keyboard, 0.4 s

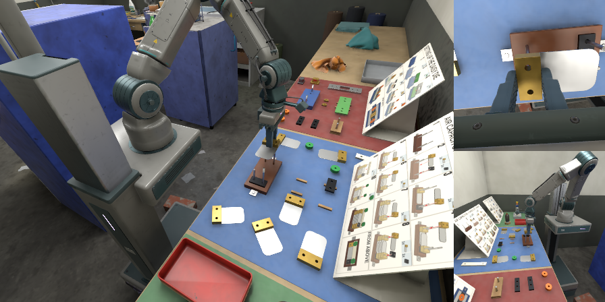R 125 469 583, 2 100 -6, -48 -4 -87, 28. Base. Camera 588, -4 66 75, 100 5 0

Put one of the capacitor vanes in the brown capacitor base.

> a1 f10 q1 x13
